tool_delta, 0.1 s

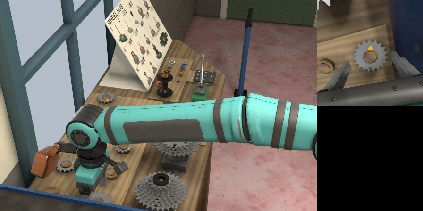R -163 857 828, 0 100 0, -26 0 -96, 90. Base. Camera 896, 0 57 82, 100 0 0

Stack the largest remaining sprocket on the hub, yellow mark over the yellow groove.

R501501513 B500500500
